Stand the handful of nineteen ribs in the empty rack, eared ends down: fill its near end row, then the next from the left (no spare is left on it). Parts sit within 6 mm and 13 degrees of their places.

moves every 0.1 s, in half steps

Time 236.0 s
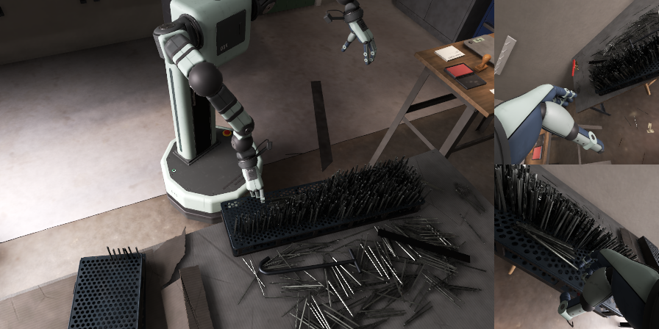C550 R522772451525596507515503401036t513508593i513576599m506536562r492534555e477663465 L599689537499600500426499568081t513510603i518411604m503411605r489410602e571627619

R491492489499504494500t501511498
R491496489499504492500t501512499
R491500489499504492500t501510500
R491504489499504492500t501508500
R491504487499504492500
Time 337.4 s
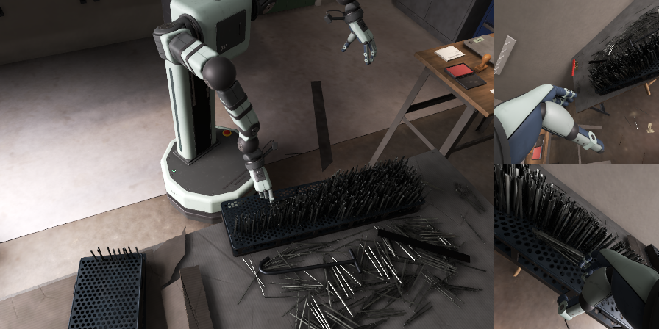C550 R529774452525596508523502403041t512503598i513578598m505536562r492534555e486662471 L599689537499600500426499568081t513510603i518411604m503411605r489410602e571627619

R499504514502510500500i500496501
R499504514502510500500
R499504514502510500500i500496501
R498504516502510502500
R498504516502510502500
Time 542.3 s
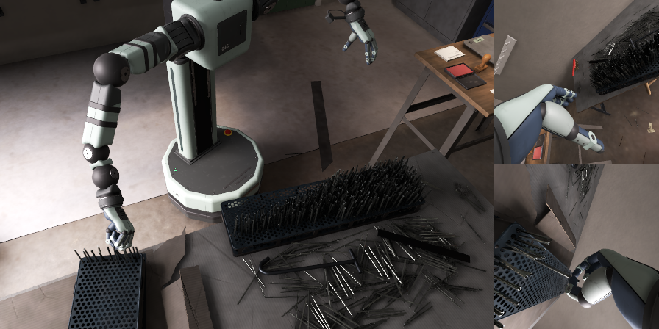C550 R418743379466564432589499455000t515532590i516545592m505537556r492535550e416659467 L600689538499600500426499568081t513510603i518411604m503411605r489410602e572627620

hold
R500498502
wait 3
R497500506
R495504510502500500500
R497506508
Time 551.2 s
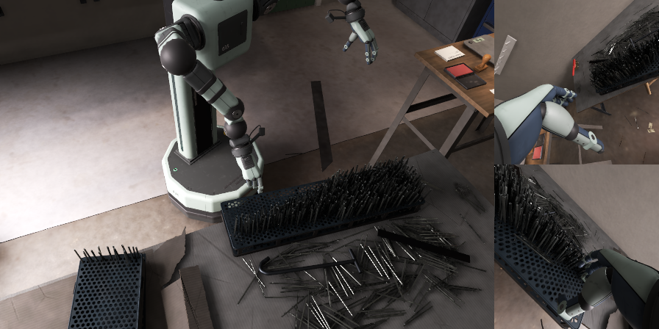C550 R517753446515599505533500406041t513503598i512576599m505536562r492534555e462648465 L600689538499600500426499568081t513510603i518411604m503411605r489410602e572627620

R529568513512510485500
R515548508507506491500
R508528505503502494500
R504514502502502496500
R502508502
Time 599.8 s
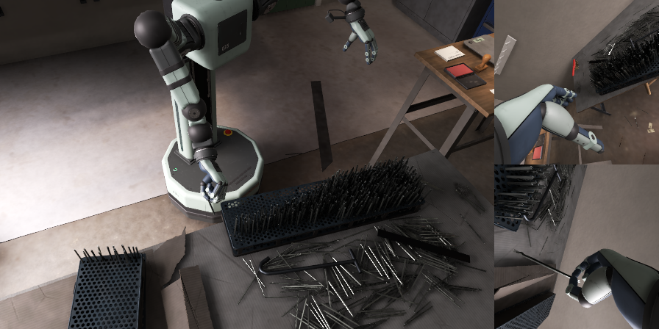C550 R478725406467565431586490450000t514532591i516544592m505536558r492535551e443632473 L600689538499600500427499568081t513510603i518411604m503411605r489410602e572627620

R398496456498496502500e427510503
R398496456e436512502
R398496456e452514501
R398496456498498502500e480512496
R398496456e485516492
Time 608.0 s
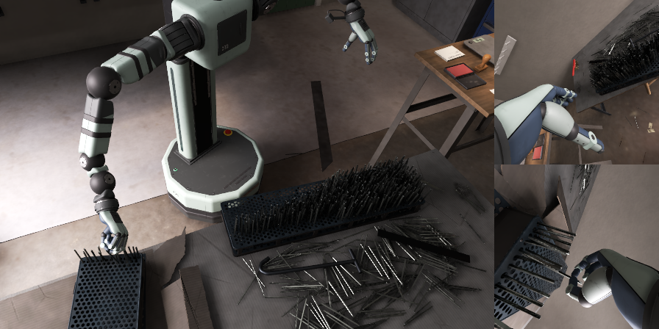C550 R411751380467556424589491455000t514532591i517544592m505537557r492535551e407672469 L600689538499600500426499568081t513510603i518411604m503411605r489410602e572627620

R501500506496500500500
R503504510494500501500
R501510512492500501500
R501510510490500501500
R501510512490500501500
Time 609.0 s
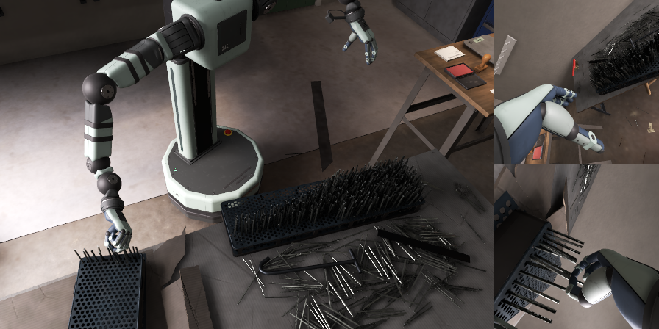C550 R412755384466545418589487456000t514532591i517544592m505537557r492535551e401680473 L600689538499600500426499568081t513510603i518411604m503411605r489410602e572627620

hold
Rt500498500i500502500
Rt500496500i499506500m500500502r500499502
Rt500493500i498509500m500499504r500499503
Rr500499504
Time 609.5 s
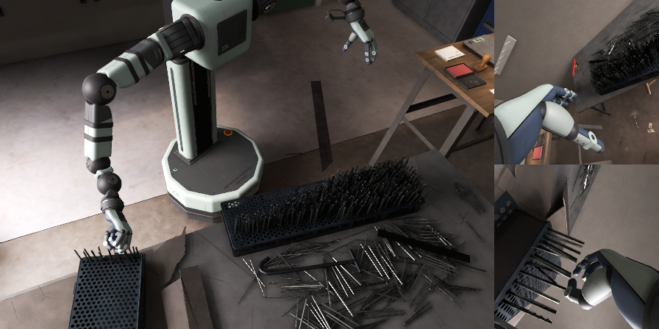C550 R412755384466545418589487456004t514527591i516551592m505537560r492534553e401681473 L600689538499600500426499568081t513510603i518411604m503411605r489410602e572627620

Rm500500503
Rt500499500
Rm500500501r500500501
hold
Rm500500501
R500494504
R500490504
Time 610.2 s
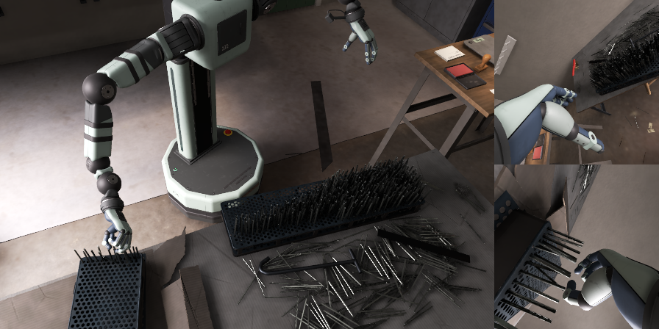C550 R412754384466545418589487456008t514525591i515554592m505537562r492534555e401680473 L600689538499600500426499568081t513510603i518411604m503411605r489410602e572627620

R500484504
R500480502
R500484502
hold
hold
hold
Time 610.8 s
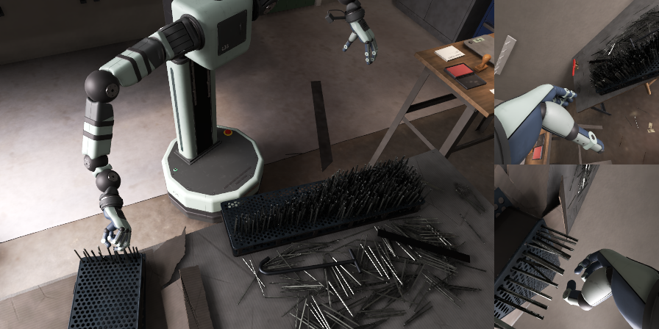C550 R412752384466545418589486456008t514525591i515554592m505537562r492534555e405676471 L600689538499600500426499568081t513510603i518411604m503411605r489410602e572627620

R501480508t500497499i499503499
R508462517502502500500t500493499i499507499
R529448529504504496500t499490500i498510500
R548448543509508491500t499488502i499511500
R569462553518512484500t499490501i499511501e544418498
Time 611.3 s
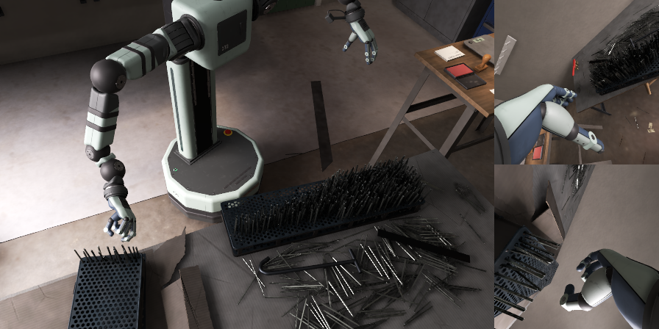C550 R418743389466549420587485453021t514516591i513563592m505537562r492534555e414662467 L600689538499600501426499568081t513510603i518411604m503411605r489410602e572627620

R587482557522514478500t499488505i499511505e536430506
R597494558524514476500t499491505i499509506e531442507
R599496556524514476500i500506505e527450509
R599496556526514476500t500497503e519456512
R597496558526516476500e515464512
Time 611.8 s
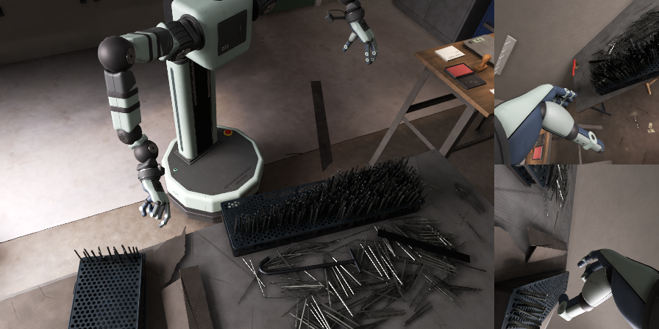C550 R442742403469572437576479439040t512504597i513576598m505537562r492534555e421647469 L600689537499600501426499568081t513510603i518411604m503411605r489410602e572627620

R597496558524516478500e513474507
R597496558524514478500e514484503
R595496556526514476500e518494498
R593496555526516476500e527498493
R593498555524516478500e542502486
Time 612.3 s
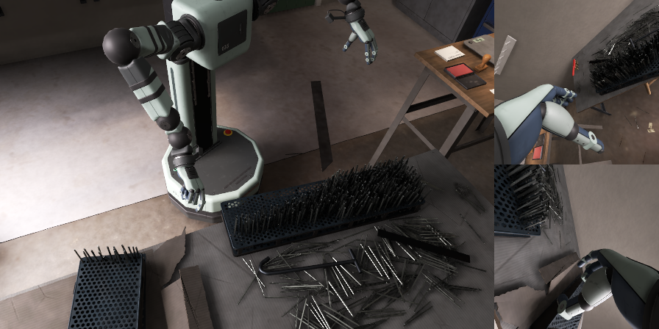C550 R468742418479589459562480424040t513503598i513576598m505537562r492534555e426643469 L600689538499600500426499568081t513510603i518411604m503411605r489410602e572627620

R593498555524516478500
R593498555526516476500
R593498555526516476500
R593498555524516476500
R593500555524516476500
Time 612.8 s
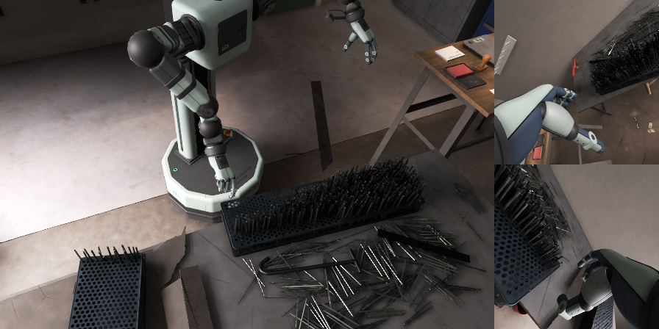C550 R494742433495598482547486413040t513503598i513576598m505537562r492534555e443642467 L600689538499600500426499568081t513510603i518411604m503411605r489410602e572627620

R591510553524516476500
R590524549524516476500
R580548542524516476500e560544486
R569568535524514476500e550562481
R550578525520512480500e538568480
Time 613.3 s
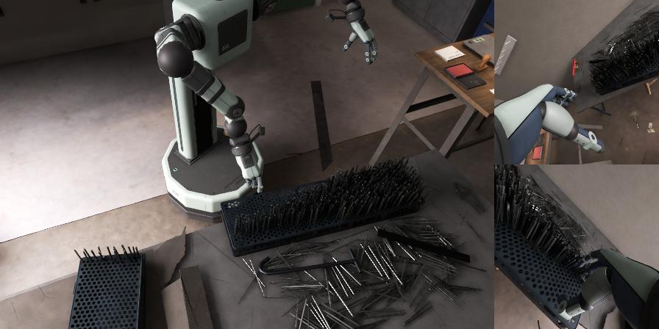C550 R517752445515599503533498406040t513503598i513576598m505537562r492534555e460649464 L600689538499600500426499568081t513510603i518411604m503411605r489410602e572627620

R533572515515510485500
R517552508509506491500
R510528505505502494500
R504514502502500496500
R502508500
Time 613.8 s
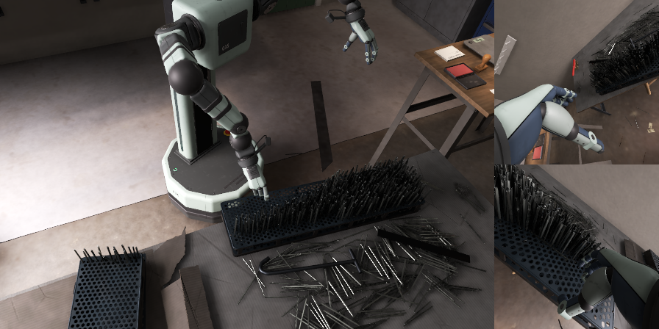C550 R523764448523597510528504404040t513503598i513576598m505537562r492534555e465660462 L600689538499600500426499568081t513510603i518411604m503411605r489410602e572627620

R498504500
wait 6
R498500500
hold
hold
hold
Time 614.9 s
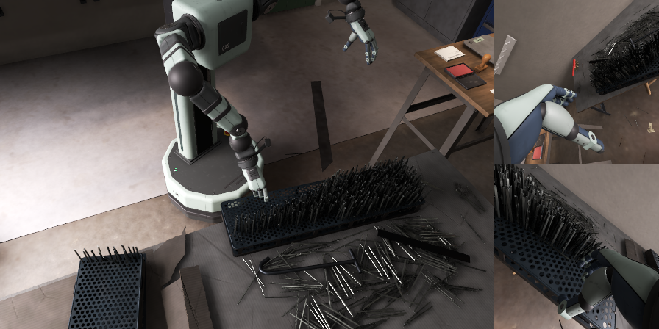C550 R523765447523597511528504404040t513503598i513576598m505537562r492534555e464660462 L600689538499600500426499568081t513510603i518411604m503411605r489410602e572627620

R494484503t500503496i500496496
R489464507t500507493i500493493
R481440508500500502500t500510493i500490494
R473422509499500506500t501510496i501490497
R456416498499500508500t501510498i501490499
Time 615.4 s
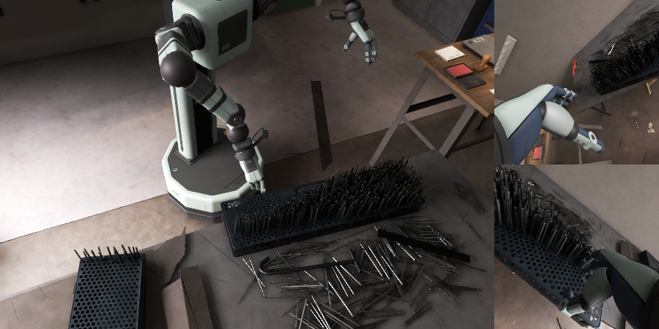C550 R519754449522597510528504404026t513513591i513566592m505537562r492534555e459652463 L600689538499600500426499568081t513510603i518411604m503411605r489410602e572627620

R439422484499498508500t501511500i501489500
R423444466499498510500t501509500i501489500e405472509
R414466453499498510500i501495500
R411484445499498510500i501496500
R413490441499498510500t500502500i500499500
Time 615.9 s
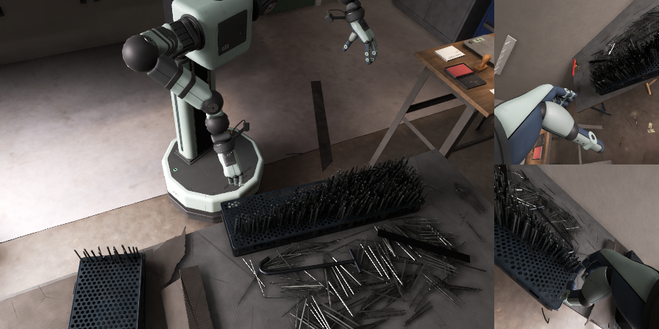C550 R499741439514599510529506405009t514524591i515554592m505537562r492534555e435645466 L600689538499600500426499568081t513510603i518411604m503411605r489410602e572627620

R414492439499498510500t500498499i501494498m500500499r500500499
R412492439499498508500t500497500i500499500m499500500r500500501
R411492441499498508500t500501500r500500501
R411494441499498510500t500503499i500498499r500500501e442520516
R412492439499498510500t501509496i501492496m500500498r500500498
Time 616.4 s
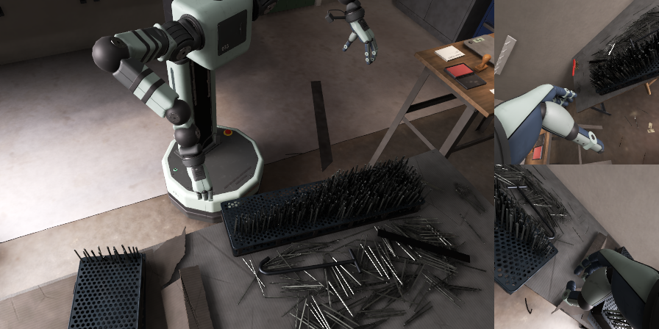C550 R476740423505599510531508405007t514524591i515551591m505537562r492534556e415650470 L600689538499600500426499568081t513510603i518411604m503411605r489410602e572627620

R412494439499500510500t500501500i500501500m501500500r500500499e474496516
R411494441497500510500t500501501e503470512
R409492441497498510500r500500501e523458508
R409492441499498510500m500500501e532464501
R411496441499500508500e539476494
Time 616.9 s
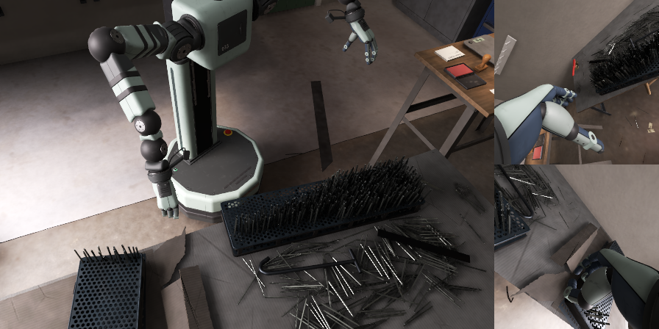C550 R452739407497600509531510405004t515527591i515552591m506537562r492534555e415644473 L600689538499600500426499568081t513510603i518411604m503411605r489410602e572627620

R415502445499500508500e529496489
R420504450499498508500e511516487
R432508459
R443510466498500504500
R451512471498500504500
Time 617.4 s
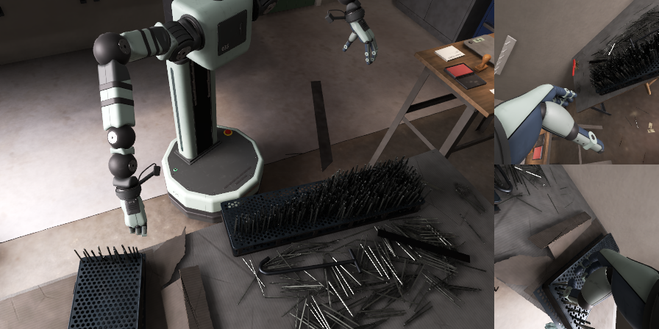C550 R432740395491599509532511406004t515527591i515552591m506537563r492534556e418647470 L600689538499600500426499568081t513510603i518411604m503411605r489410602e572627620

R454512473498500504500
R456514474500500504500
R456516474
R454518475500500502500
R456520476498500502500
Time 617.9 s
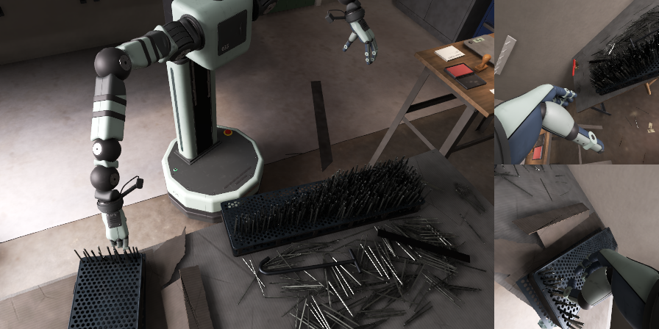C550 R420745387488599509532512406004t515527591i515552591m506537563r492534556e417656467 L600689538499600500426499568081t513510603i518411604m503411605r489410602e572627620

R456520476498500504500
R454520475
R456520476500500502500
R456520478500500502500
R466514483
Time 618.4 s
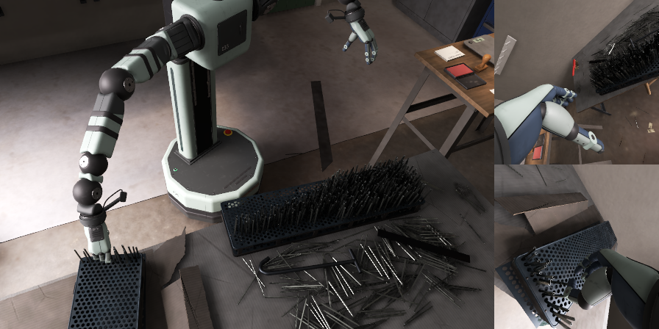C550 R409751380486599508531513406004t515527591i515552591m506537563r492534556e418670464 L600689538499600500426499568081t513510603i518411604m503411605r489410602e572627620

R479508490498500502500
R488504497
R492502499
hold
hold
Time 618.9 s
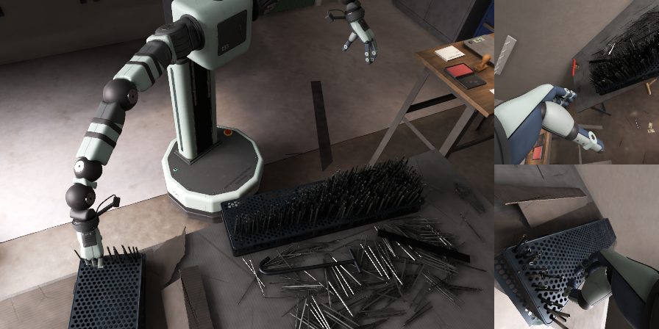C550 R405752378485599508531512406004t515527591i515552591m506537563r492534556e419677463 L600689538499600500426499568081t513510603i518411604m503411605r489410602e572627620

hold
R500496504
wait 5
R501496506
hold
hold
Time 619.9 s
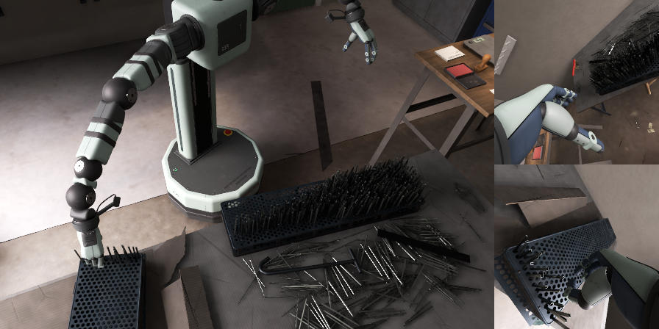C550 R405752379485599508531512406004t515527591i515552591m506537563r492534556e418676463 L600689538499600500426499568081t513510603i518411604m503411605r489410602e572627620

hold
R503502506
R505508507
R505512509
R505514509
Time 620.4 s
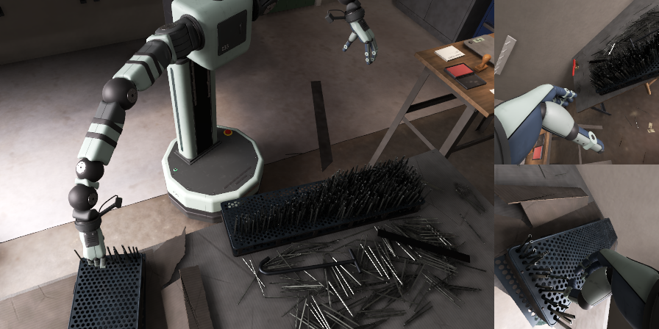C550 R406755379485599508531512406004t515527591i515552591m506537563r492534556e418676463 L600689538499600500426499568081t513510603i518411604m503411605r489410602e572627620

R505512509
R505512509
R505512509
R505510509
R503504506
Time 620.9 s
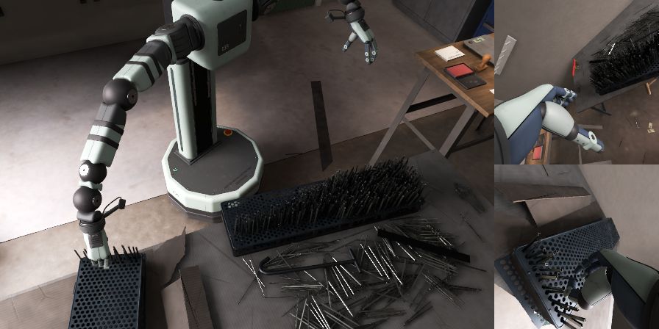C550 R407758381485599508531512406004t515527591i515552591m506537563r492534556e419677463 L600689538499600500426499568081t513510603i518411604m503411605r489410602e572627620

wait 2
Rt500504500i500497500
Rt500505500i500496500
Rt500505500i500495500
Ri501495500
Rt500503500i501495500
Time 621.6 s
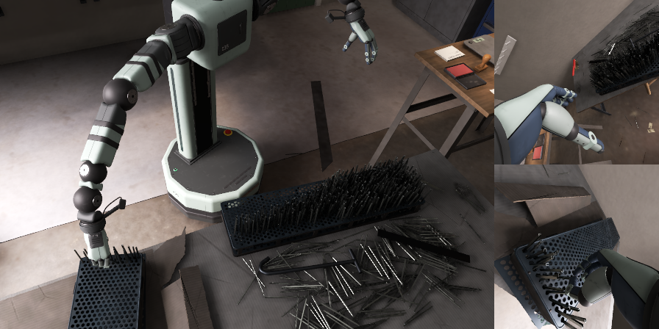C550 R407758381485599508531512406000t515532591i515547592m506537563r492534556e419677463 L600689538499600500426499568081t513510603i518411604m503411605r489410602e572627620

Rt500503500i501495500
Rt500499499i500499499
Rt500502499i500498499m500500498r500500498
Ri500497499m500500497
Rt500503499r500500497
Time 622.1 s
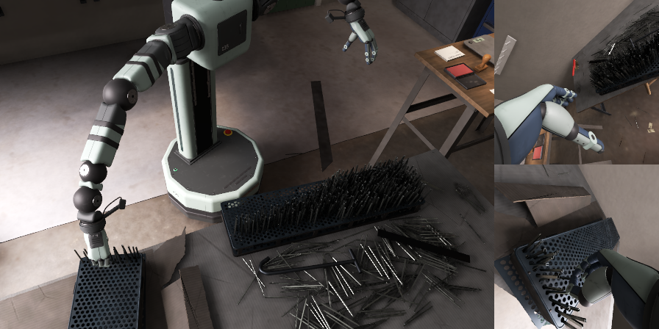C550 R407758381485599508531512406000t515534590i516544591m506537561r492534554e419677463 L600689538499600500426499568081t513510603i518411604m503411605r489410602e572627620

Rm500500497
Rr500500498
Rm500500498r500501498
Ri500499499r500501499
Rt500498500i500503500m500500501r500500501
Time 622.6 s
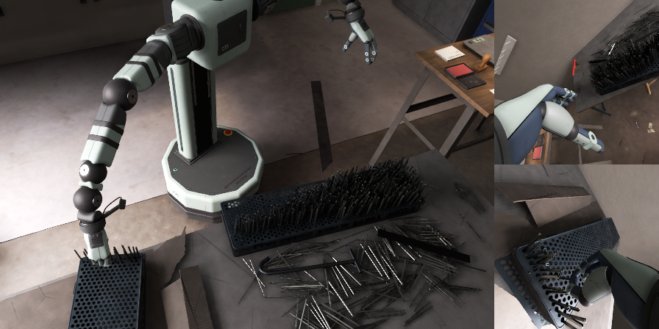C550 R407758381485599508531512406000t514534590i516543592m506537558r492535551e419677463 L600689538499600500426499568081t513510603i518411604m503411605r489410602e572627620

Rt500495500i499507500r500499504
Rt500493500i499508500
Rt500495500m500500502
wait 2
Rm500500502
R500498504
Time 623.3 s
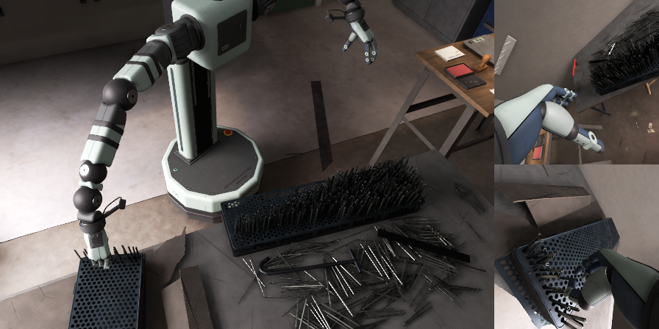C550 R407758381485599508531512406004t514527590i515552592m506537561r492534555e419677463 L600689538499600500426499568081t513510603i518411604m503411605r489410602e572627620

R500502504
hold
R500500504
hold
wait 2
R496498502
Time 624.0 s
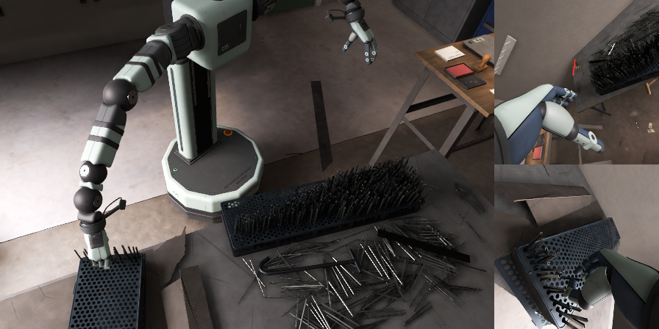C550 R407759381485599508531512406004t514527590i515552592m506537562r492534555e419677463 L600689538499600500426499568081t513510603i518411604m503411605r489410602e572627620

R492500501
hold
hold
hold
Rt500503500i500497500
Rt500505500i500495500
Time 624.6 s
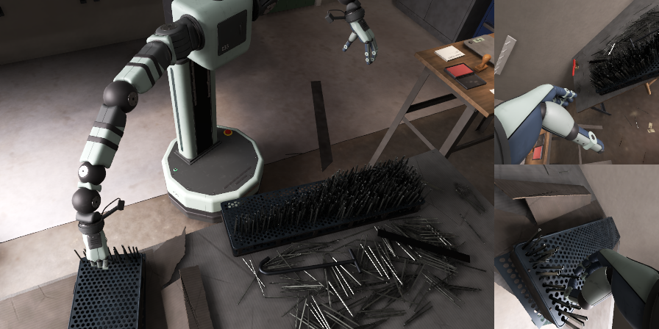C550 R406760381485599508531512406003t514528590i515551592m506537562r492534555e418679463 L600689538499600500426499568081t513510603i518411604m503411605r489410602e572627620

R500496502
Ri500495500
Rt500503500i501495500
Rt500503500i500497500
Rt500500499i500498499
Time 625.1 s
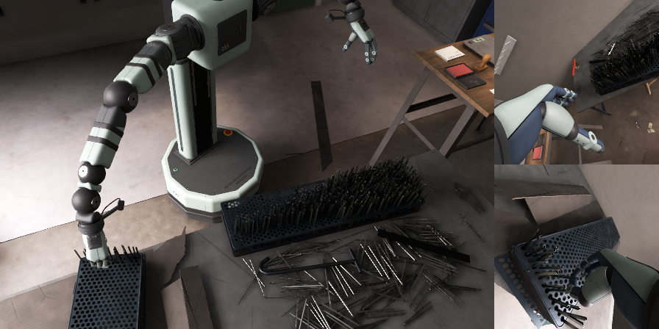C550 R406759380485599508531512406000t514532591i516546593m506537562r492534555e419679463 L600689538499600500426499568081t513510603i518411604m503411605r489410602e572627620

Rt500501498i500499498m500500498r500500498
Rt501503498i501496498m500500497
Rr500500497
Rm500500497
Ri500497499r500501498
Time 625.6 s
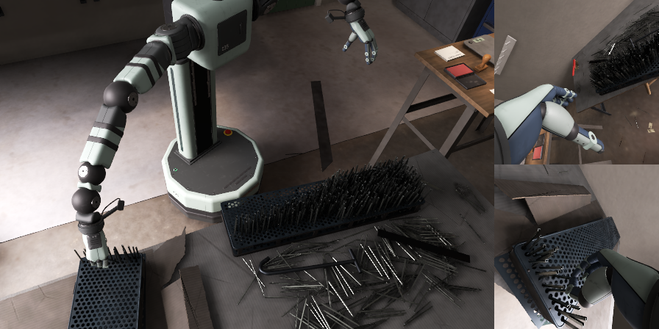C550 R406759380485599508531512406000t514532591i516545592m506537559r492534552e419679463 L600689538499600500426499568081t513510603i518411604m503411605r489410602e572627620

hold
hold
R500492502
R498490502
R500488502498498502500
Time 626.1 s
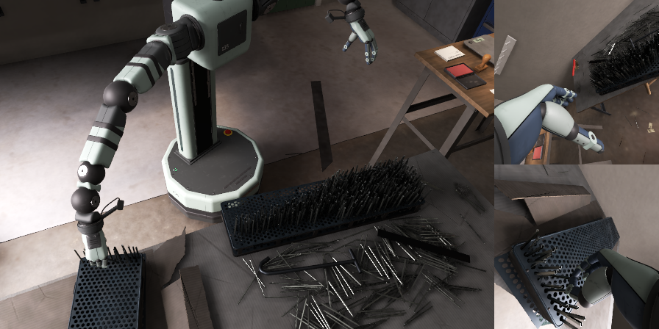C550 R406759380485599508532512406000t514532591i516545592m506537558r492535551e418678463 L600689538499600500426499568081t513510603i518411604m503411605r489410602e572627620

R502490504496496504500
R505492507495496506500
R505494507495496508500
R506492505495498508500
R503492506493496505500
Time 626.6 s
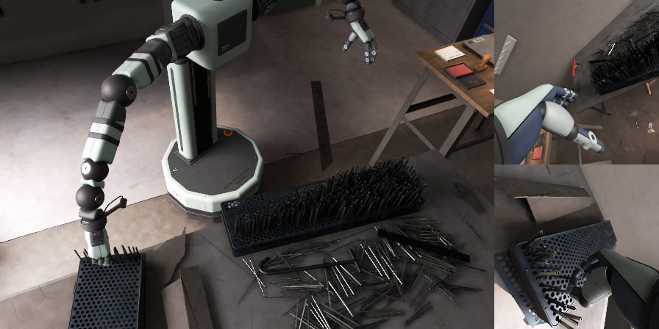C550 R407757380479598503534510406000t514532591i516545592m506537558r492535551e418673463 L600689538499600500426499568081t513510603i518411604m503411605r489410602e572627620

R503494506493496505500
R503496506495496506500
R505494507495498508500
R505494507495498508500
R505494507495496506500
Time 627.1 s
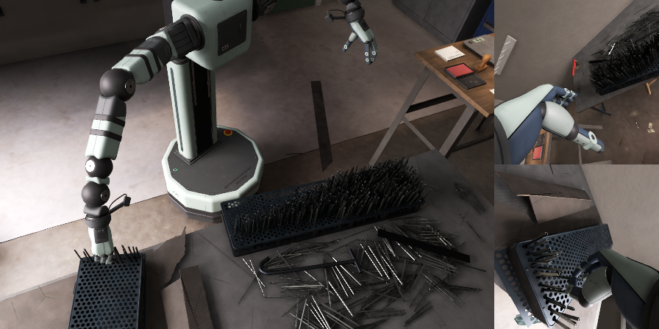C550 R408756381474596498536508407000t514532591i516545592m506537558r492535551e418669464 L600689538499600500426499568081t513510603i518411604m503411605r489410602e572627620

R503496506495496506500
R505494507493496505500
R505496507493496507500
R505496507495496508500
R505496507495496506500
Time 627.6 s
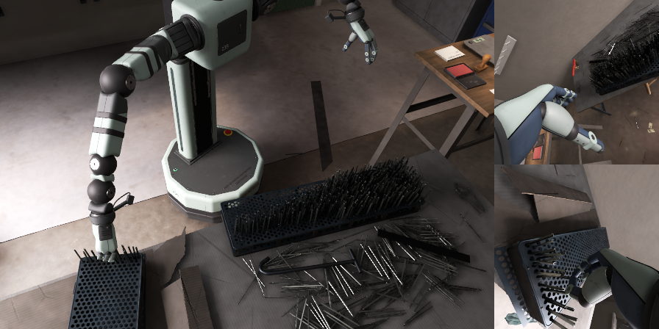C550 R409756382468595492539506408000t514532591i516545592m506537558r492535551e419666464 L600689538499600500426499568081t513510603i518411604m503411605r489410602e572627620

R503494506495496506500
R503496506495498506500
R505496507493498505500
R505496507493496507500
R505496507495496508500
